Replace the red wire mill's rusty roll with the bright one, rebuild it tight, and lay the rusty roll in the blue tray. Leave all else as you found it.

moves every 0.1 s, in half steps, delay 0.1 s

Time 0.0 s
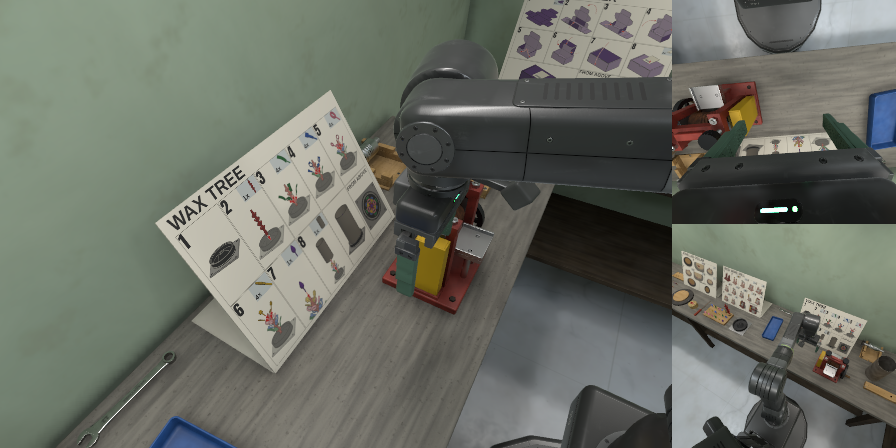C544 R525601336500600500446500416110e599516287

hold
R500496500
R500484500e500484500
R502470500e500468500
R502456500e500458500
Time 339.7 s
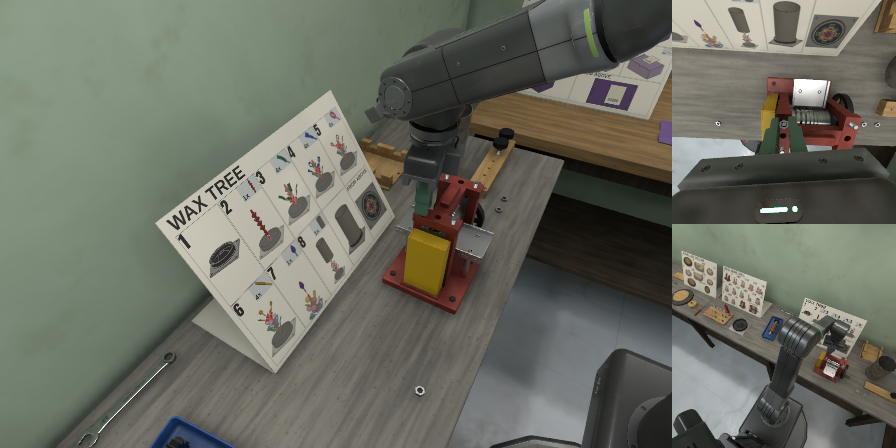C544 R530610371500600500541500591012e574494312

hold
hold
R500498500500492500500
R500498500500450500500
R500498498500408500500
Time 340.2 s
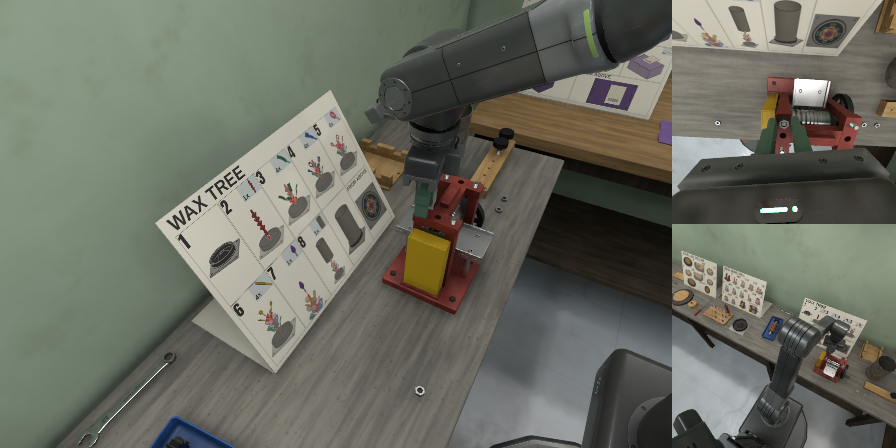C544 R530610371500600500539500592020e573494312

R500498498500386500500
R502498498500382500500
R502500500500382502500
R502500500500382502500
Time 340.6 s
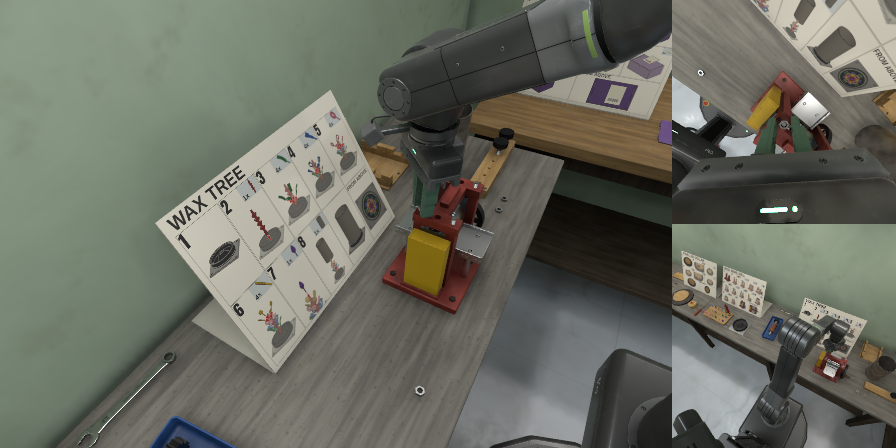C544 R530610371500600500454500589020e573494312

R502498498500382500500
R500498498500384500500
R500498498500384500500
R502500498500382500500
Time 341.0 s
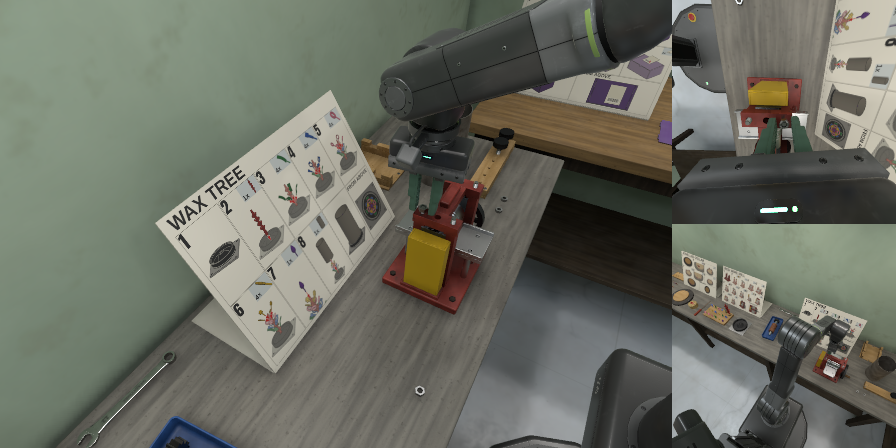C544 R530610371500600500403500523020e574494312

R502500498500382500500
R502498498500382500500
R502498500500382500500
R502498500500382500500
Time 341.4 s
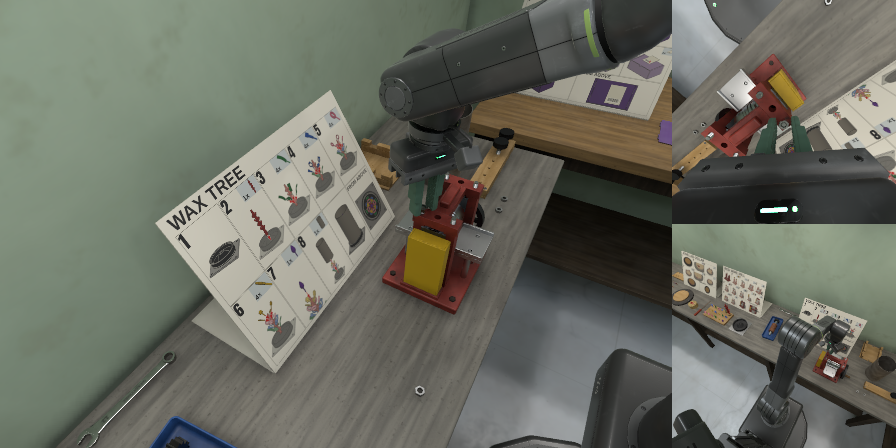C544 R530610371500600500420500440020e574494312

R500500498500382500500
R500500498500382500500
R500498498500384500500
R502498498500384500500
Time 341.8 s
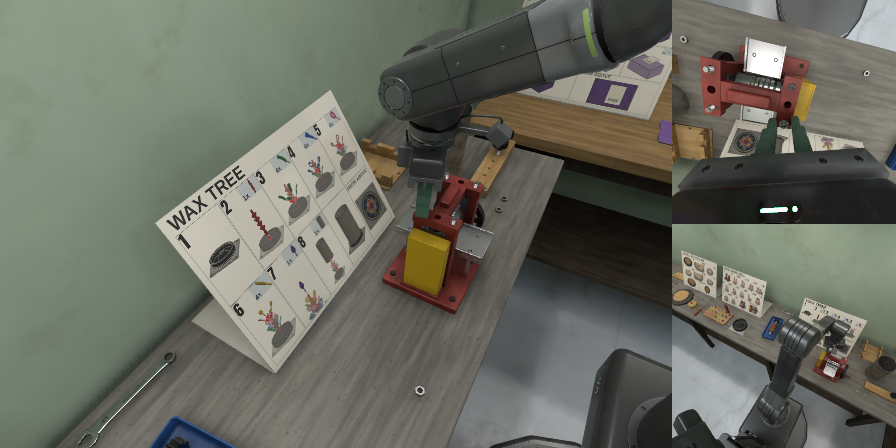C544 R530610371500600499495499400020e573494312

R502498498500382500500
R502498500500382502500
R500498500500382502500
R502500498502382500500
